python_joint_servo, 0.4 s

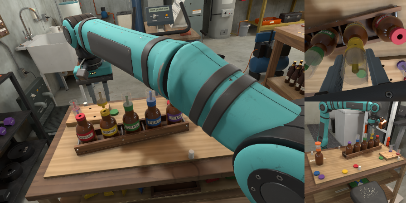R joints -50 4 83 0 92 28, 473 489 212, 0 0 -100, -36 93 0, 34. Camera -32 201 553, 81 18 -56, 15 -98 -8
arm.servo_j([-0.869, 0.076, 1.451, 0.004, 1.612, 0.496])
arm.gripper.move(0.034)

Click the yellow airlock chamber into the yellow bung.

arm.servo_j([-0.869, 0.071, 1.507, 0.004, 1.559, 0.496])
arm.gripper.move(0.025)
